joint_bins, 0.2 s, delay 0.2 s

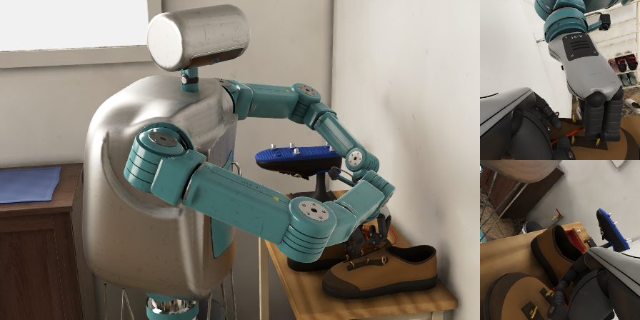R joints 75 6 -83 78 96 -63 -64, 418 99 95, 11 8 -99, -57 82 0, 0, tips 18 39 106, 19 51 108, 7 44 67. L joints 81 55 -100 104 110 -26 -11, 454 127 100, -23 -39 -89, -71 69 -12, 4, tips 18 -33 107, 18 -61 108, 7 -44 74. Torso joints 301. Base. Camera 469 -1337 817, -20 92 -32, 98 21 -2

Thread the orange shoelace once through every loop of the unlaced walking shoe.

128 128 128 128 128 128 128 0 128 128 128 128 128 128 128 128 128 130 120 128 123 130 116 125 10 128 128 128 128 128 128 128 128 128 128 128 128 128
